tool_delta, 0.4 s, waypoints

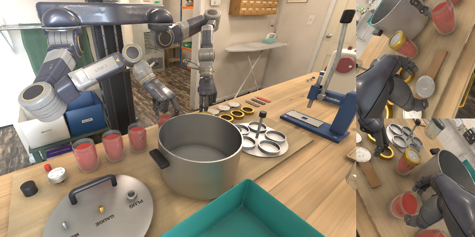R -47 346 626, 0 100 0, 90 0 -43, 55, tips 15 12 125, 24 82 125, 7 81 125, -9 41 57, -22 40 53. L 111 390 766, 0 100 1, 1 -1 100, 69, tips 15 -5 125, 24 -88 126, 6 -88 125, -10 -40 66, -21 -39 60. Base. Camera 450, 0 50 86, 100 0 0

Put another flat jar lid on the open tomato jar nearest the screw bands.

R500499494500500500514t500493500i500507500m500507500r499500505l501498503 L500500500500500500501t500500500i500501500m500500500r500500500l500500500 B500500500
